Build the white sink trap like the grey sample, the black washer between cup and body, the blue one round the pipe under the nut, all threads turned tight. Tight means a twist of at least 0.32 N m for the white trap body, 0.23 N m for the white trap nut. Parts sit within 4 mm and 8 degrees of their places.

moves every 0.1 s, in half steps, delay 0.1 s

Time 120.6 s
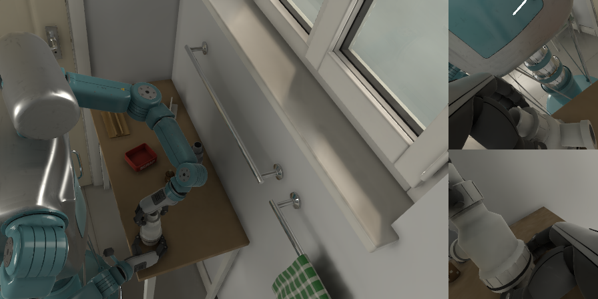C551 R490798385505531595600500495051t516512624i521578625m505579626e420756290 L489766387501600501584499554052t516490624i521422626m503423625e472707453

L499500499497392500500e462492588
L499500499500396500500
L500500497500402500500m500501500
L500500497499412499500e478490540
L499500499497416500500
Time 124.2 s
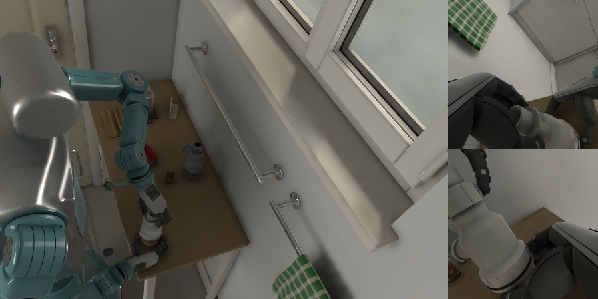C551 R490798385505531595600500495051t515512624i521578625m504579626e420756290 L489766386500600501425499566042t516483624i521426625m504427625e460714475

L500500503499588501500
L503500503500580500500
L501500501500578500500
L501500501500580500500e512528470
L499502501500588500500
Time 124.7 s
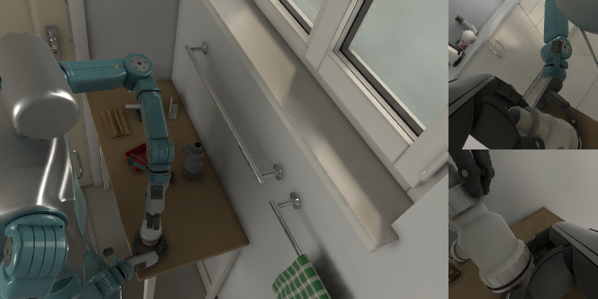C551 R490798385505531595600500495051t516512624i521578625m504579626e420756291 L490766387500600500495500600042t515483624i521426625m504426625e464701475

L499502501501600501500
L499500501501608501500
L501500501500612500500e538500406
L501500501500614497500
L503500503501614499500e524504395
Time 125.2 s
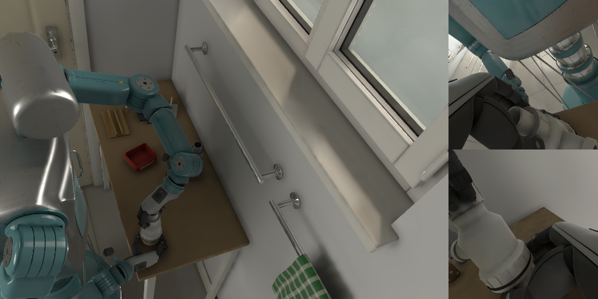C551 R490798385505531595600500495051t516512624i521578625m504579626e420756291 L489766387499600499575501567042t515483624i521426626m504426625e471707458

L503500503501604499500
L501502501501586499500
L501500501501562499500
L501500501501530499500
Rt502540488m501486496
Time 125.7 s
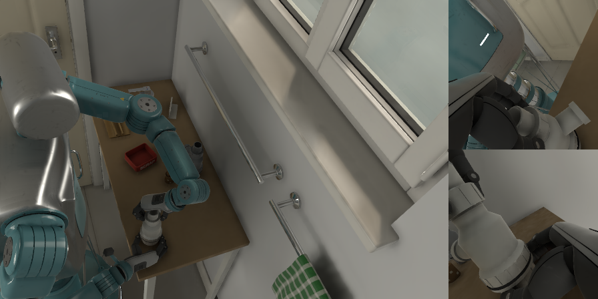C551 R490797385505531595600500495051t516512624i521578625m504579626e420756291 L490766387499600499599501489042t515483624i521426626m504426625e475707437

hold
L501500501501500499500
Lt500486498i499510498m500504499
L500500500500498500500t500495499i500504499m500502499
L500500500499492499500t500501500i500499500m500499500
